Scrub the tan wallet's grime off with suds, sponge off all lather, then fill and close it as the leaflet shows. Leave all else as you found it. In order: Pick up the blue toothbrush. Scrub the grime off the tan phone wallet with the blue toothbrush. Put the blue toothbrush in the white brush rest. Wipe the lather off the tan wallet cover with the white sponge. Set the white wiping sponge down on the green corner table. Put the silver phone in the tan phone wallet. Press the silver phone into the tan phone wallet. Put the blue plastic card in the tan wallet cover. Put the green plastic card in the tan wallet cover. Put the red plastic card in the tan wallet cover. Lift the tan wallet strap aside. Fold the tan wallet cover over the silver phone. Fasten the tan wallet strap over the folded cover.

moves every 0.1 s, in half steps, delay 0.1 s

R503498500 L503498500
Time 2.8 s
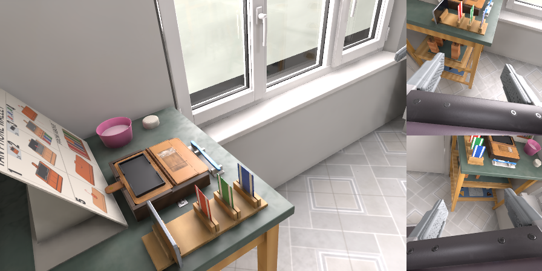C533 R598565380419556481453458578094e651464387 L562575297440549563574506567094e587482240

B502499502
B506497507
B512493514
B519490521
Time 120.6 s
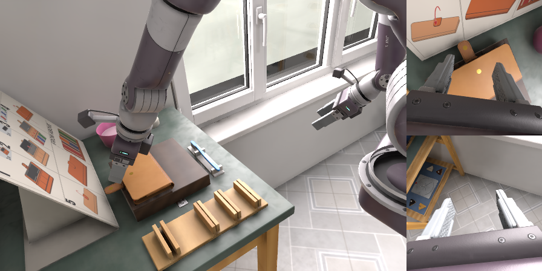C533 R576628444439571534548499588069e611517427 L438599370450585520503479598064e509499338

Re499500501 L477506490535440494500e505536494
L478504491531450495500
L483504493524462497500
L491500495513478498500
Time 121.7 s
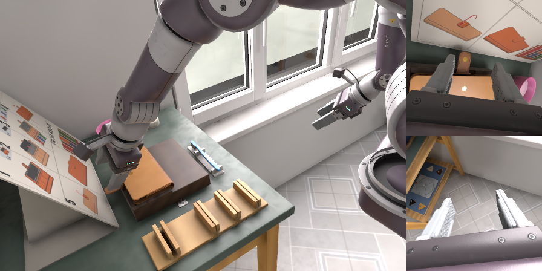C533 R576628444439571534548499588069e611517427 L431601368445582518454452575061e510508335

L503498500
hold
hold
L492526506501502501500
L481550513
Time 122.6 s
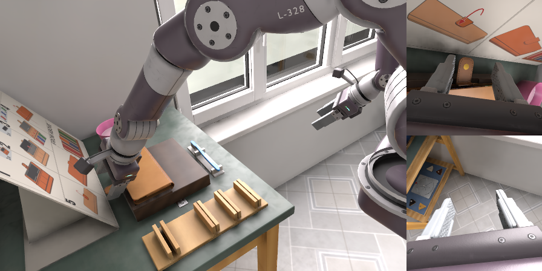C533 R576628444439571534548499588069e611517427 L427611370445581519455452575061e505518337

L497490500
L496490499
L496486499
L496480499499500501500
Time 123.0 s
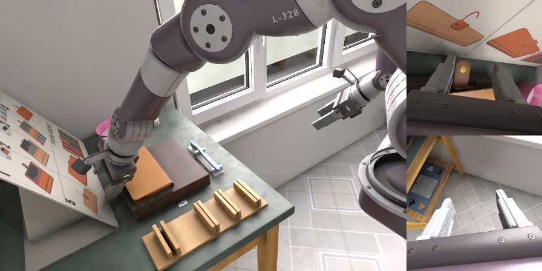C533 R576628444439571534548499588069e611517427 L426611371444581519455451575061e504517338

L496474499493496505500
L496472499486492509500
Re499500501 L500470500484490512500e532518509
L507470504484490512500
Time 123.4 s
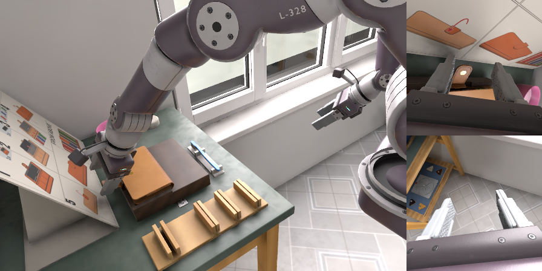C533 R576628444439571534548499588069e611517427 L424606370442580513454454576061e508518338

L513474509485492511500
L521480513489494509500
L525488514
L525496514499500501500
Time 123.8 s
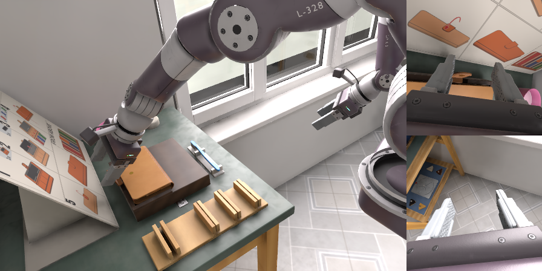C533 R576628444439571534548499588069e611517428 L427601372435576501453459578061e514519341

L521504513
L518506510499500499484
L514500505488508495500
L513490501478518491484
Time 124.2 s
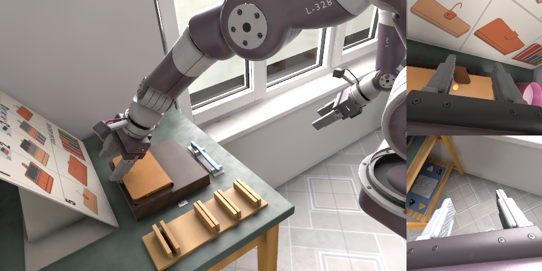C533 R576628444439571534548499588069e611517428 L431601375435576500453460579046e517520342

L516492500475522489500
L520498502474522487485
L523504501474522487500
L521506503475524486485
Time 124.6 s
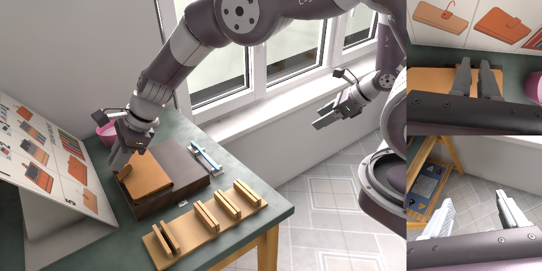C533 R576628444439571534548499588069e611517428 L434600375440580495464479591015e515515345

L520504502475524486500
L520506502477522487500
L514512502487514491500
L507520498
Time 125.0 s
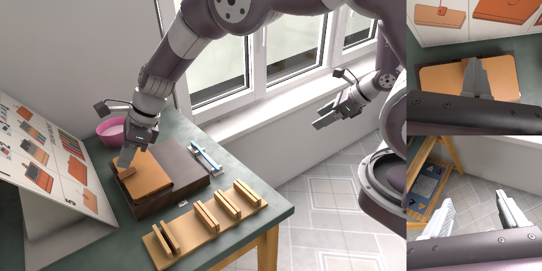C533 R576628444439571534548499588069e611517428 L438602376448585490479499598000e513513348

L501522496500500500500
L500522497
L497526497
L494530498
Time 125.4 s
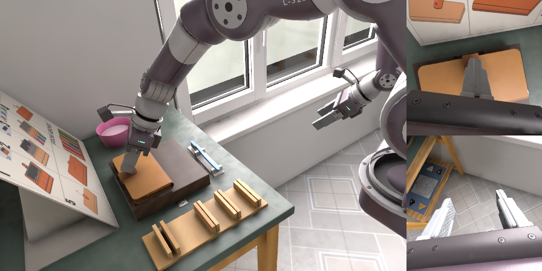C533 R576628444439571534548499588069e611517428 L439606376449585489482502598000e512515349

L493532496
hold
hold
L494510498
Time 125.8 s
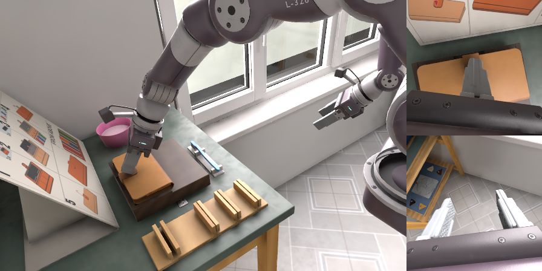C533 R577628444438571534548499588069e611517428 L439606376448585489481501598000e512516349

L497484500500500497536
L509444505
Re499498501 L529406512501500501540e538442488
L558400519501500501537
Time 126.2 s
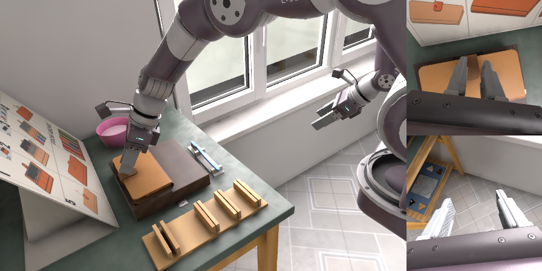C533 R576628445439572534548499588069e611517428 L439602377449586489482502598036e513512349

L571416525500500500540
L565438526500500500521
L552456522
L530474511
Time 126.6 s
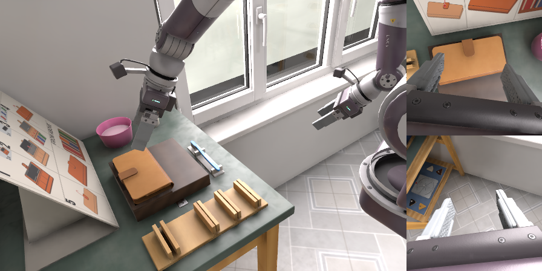C533 R576628444439571534548499588069e611517428 L452584382448585490482501598094e524500347

L511490502
hold
hold
hold
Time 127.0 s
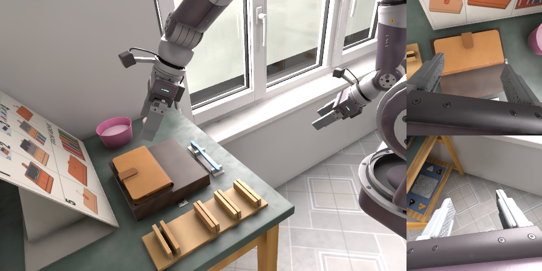C533 R576628444439571534548499588069e611517428 L456581384449585489482501598094e527498346

hold
hold
hold
hold
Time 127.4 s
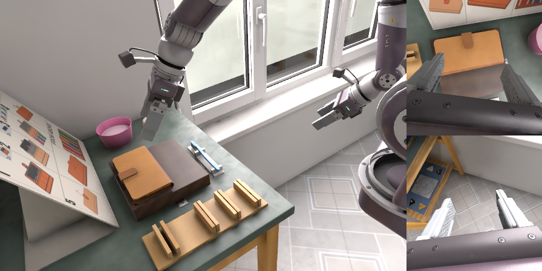C533 R576628444439571534548499588069e611517428 L456581384449585489482501598094e527497346

hold
hold
hold
hold
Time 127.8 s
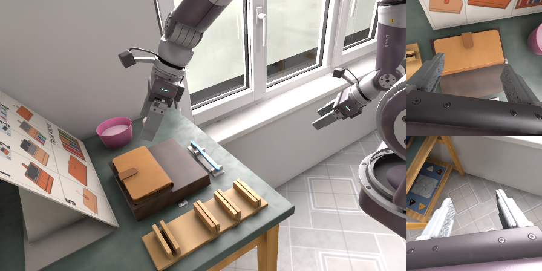C533 R576628444439571534548499588069e611517428 L456581384449585489482501598094e527497346

done
